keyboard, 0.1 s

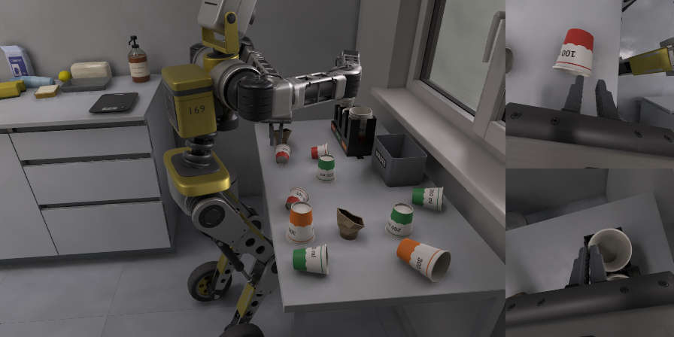R 331 528 1424, 3 84 54, 100 -4 2, 4. L 64 635 1243, -5 94 -34, -99 0 15, 20. Base. Camera 1431, -2 51 86, 100 4 0

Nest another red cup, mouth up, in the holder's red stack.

R> f8 x4 L> a1 f6 s2
